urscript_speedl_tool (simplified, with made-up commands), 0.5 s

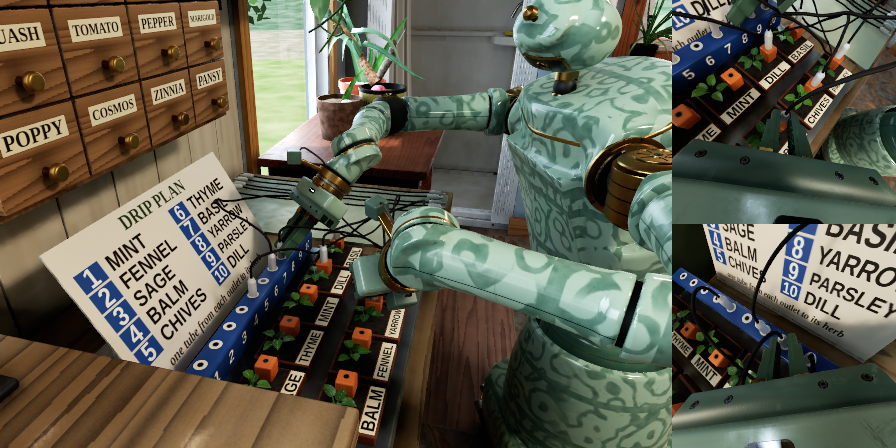R -93 403 735, -61 71 -35, -49 0 87, 12. L 58 402 598, -19 71 68, 97 1 26, 12. Base. Camera 463, 0 44 90, 100 1 0

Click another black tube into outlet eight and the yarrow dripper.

right: speedl(in_tool([0.016, 0.000, -0.017, 0.00, 0.00, 0.00]), a=5)
right: rq_move(255)
left: speedl(in_tool([0.017, 0.001, -0.017, 0.00, 0.00, 0.00]), a=5)
left: rq_move(254)
set_base([0.000, 0.000, 0.000])
